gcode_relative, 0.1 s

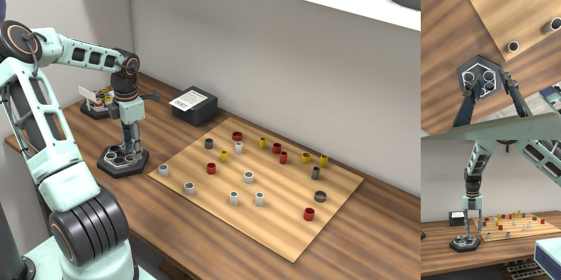R 406 334 76, 0 0 -100, -29 -96 -1, 46. Base. Camera -261 -518 907, 61 51 -60, 65 -76 1

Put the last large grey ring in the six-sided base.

G91 G1 X9.1 Y-18.9 Z3.7 A-0.1 B0.2 C0.1 S46.1
